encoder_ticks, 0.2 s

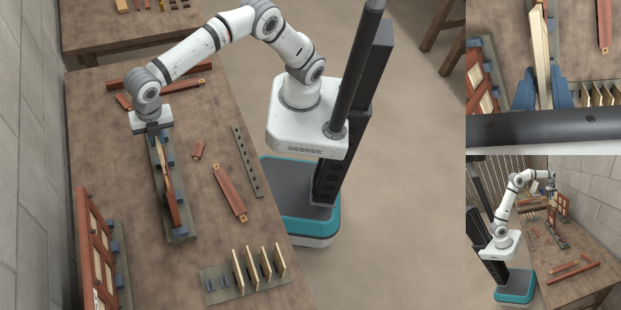R joints -49 32 66 0 82 -66, 464 462 402, 0 0 -100, -91 -42 0, 15. Torso joints 551. Base. Camera 138 1111 1334, 9 -56 -82, -99 -16 0
1492,2410,2805,2048,2979,1296,15,551,0,0,2048

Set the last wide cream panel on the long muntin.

1492,2410,2813,2048,2971,1297,8,551,0,0,2048
